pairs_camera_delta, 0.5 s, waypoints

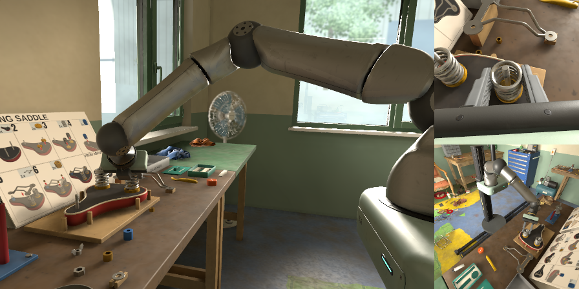R -251 89 818, -11 45 89, 99 2 11, 38. Base. Camera 313, 3 -99 -15

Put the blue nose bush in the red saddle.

position x=+2 y=-5 z=-7 rotation rx=+0.1 ry=-1.0 rz=-0.1 grip=+16
